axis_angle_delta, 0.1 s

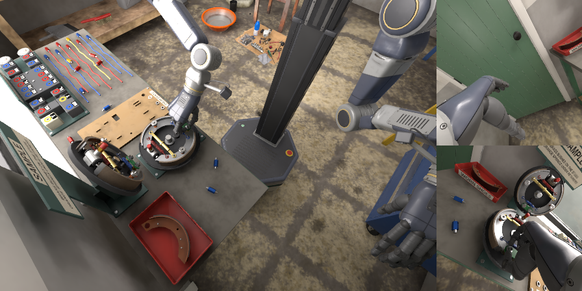R 445 -161 59, 0 0 -100, 99 -14 0, 5, tips 17 33 106, 18 60 108, 6 45 65, -10 42 58, -22 41 52. L 443 404 163, 29 0 -96, -96 0 -29, 96, tips 15 12 123, 21 -106 124, 4 -106 125, -13 -107 122, -28 -104 102. Base. Camera 700 138 640, -40 -27 -88, -59 81 2

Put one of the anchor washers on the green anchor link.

right position: 0.0 0.0 0.0; gripper: 0.5; thumb: 0.0 -0.1 0.0; index: 0.0 0.1 0.0; middle: 0.0 0.0 0.0; ring: 0.0 0.0 0.0; little: 0.1 0.0 0.0
left position: 0.0 0.0 0.0
